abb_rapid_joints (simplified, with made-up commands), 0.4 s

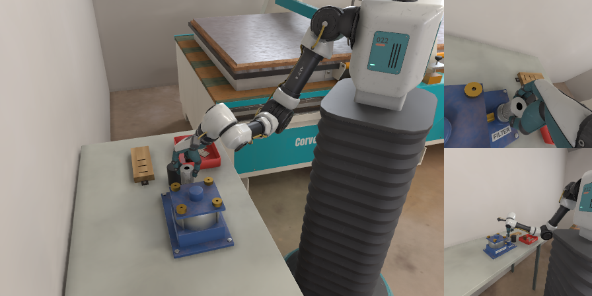R joints 12 20 97 -17 -102 79, 417 -448 118, 3 1 -100, 7 -100 -1, 33, tips 15 23 124, 24 71 126, 6 70 125, -10 43 56, -22 42 51. Torso joints 457. Base. Camera 1114 103 754, -72 -44 -53, -52 86 -1
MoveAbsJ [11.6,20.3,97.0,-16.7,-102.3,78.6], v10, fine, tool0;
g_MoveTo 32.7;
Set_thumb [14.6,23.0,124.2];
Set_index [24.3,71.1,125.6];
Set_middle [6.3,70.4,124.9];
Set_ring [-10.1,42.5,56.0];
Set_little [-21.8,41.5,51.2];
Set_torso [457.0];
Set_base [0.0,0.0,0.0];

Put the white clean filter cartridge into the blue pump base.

MoveAbsJ [11.5,20.0,96.3,-17.0,-101.5,78.9], v20, fine, tool0;
g_MoveTo 17.8;
Set_thumb [17.3,52.9,115.0];
Set_index [21.9,54.2,121.3];
Set_middle [5.4,56.2,120.0];
Set_ring [-10.2,42.8,55.6];
Set_little [-21.1,40.6,52.0];
